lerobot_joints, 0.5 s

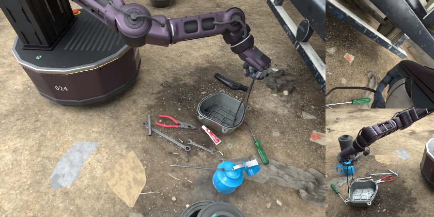R joints 59 25 -49 54 16 -63 55, 696 -268 259, 13 -7 -99, 86 -49 15, 0, tips 14 33 91, 16 45 92, 6 38 54, -9 35 48, -18 35 44. Torso joints 51. Camera 442 -758 675, -6 64 -77, 100 8 -1
{"j1.pos": 58.5, "j2.pos": 25.2, "j3.pos": -48.6, "j4.pos": 53.9, "j5.pos": 15.8, "j6.pos": -62.6, "j7.pos": 55.2, "grip.pos": 0, "thumb_x.pos": 14.5, "thumb_y.pos": 32.7, "thumb_z.pos": 91.5, "index_x.pos": 15.7, "index_y.pos": 44.5, "index_z.pos": 92.5, "middle_x.pos": 5.6, "middle_y.pos": 37.6, "middle_z.pos": 54.1, "ring_x.pos": -8.8, "ring_y.pos": 35.2, "ring_z.pos": 48.2, "little_x.pos": -18.2, "little_y.pos": 34.6, "little_z.pos": 43.7, "t1.pos": 51.0}

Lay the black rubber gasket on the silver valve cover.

{"j1.pos": 55.9, "j2.pos": 24.9, "j3.pos": -48.6, "j4.pos": 55.3, "j5.pos": 14.1, "j6.pos": -63.4, "j7.pos": 58.3, "grip.pos": 0, "thumb_x.pos": 15.5, "thumb_y.pos": 38.6, "thumb_z.pos": 88.4, "index_x.pos": 16.7, "index_y.pos": 39.2, "index_z.pos": 89.6, "middle_x.pos": 5.5, "middle_y.pos": 37.7, "middle_z.pos": 53.6, "ring_x.pos": -8.9, "ring_y.pos": 35.4, "ring_z.pos": 48.1, "little_x.pos": -17.6, "little_y.pos": 33.9, "little_z.pos": 44.2, "t1.pos": 51.0}
